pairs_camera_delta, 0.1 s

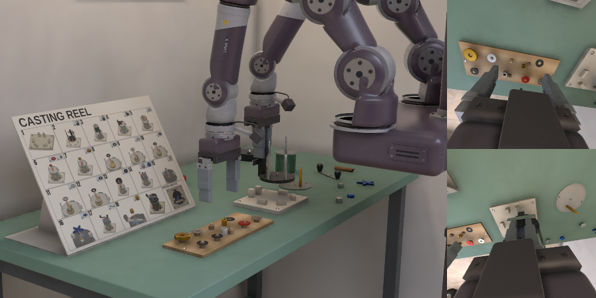R 98 8 1759, 0 98 21, 59 -17 79, 17. L -9 93 1521, -1 98 21, 56 -17 81, 94. Base. Camera 1348, 1 -98 -21

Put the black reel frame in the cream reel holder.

R: position x=-10 y=+16 z=-15 rotation rx=-0.4 ry=-1.5 rz=+0.1 grip=-6 | L: position x=+0 y=+0 z=+0 rotation rx=+0.0 ry=+0.0 rz=+0.1 | base forward=+0 left=+0 turn_left=+0.0
